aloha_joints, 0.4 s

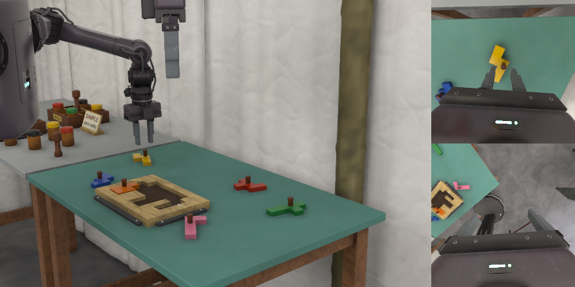R joints -13 147 32 103 -81 54 132, 431 -274 431, 0 0 -100, 0 -100 0, 110. L joints 95 93 -114 84 -71 1 18, 343 590 68, 0 0 -100, 90 44 0, 34. Torso joints 749. Base. Camera 419 -1254 573, 8 96 -27, 100 -9 -2
[1.663, 1.615, -1.985, 1.468, -1.247, 0.024, 0.316, 0.31, -0.229, 2.557, 0.563, 1.803, -1.406, 0.949, 2.302, 1.00, 0.749, 0.000, 0.000, 0.000]

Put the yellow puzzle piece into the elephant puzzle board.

[1.600, 1.574, -2.029, 1.437, -1.146, 0.051, 0.333, 0.22, -0.229, 2.557, 0.563, 1.803, -1.406, 0.948, 2.302, 1.00, 0.749, 0.000, 0.000, 0.000]
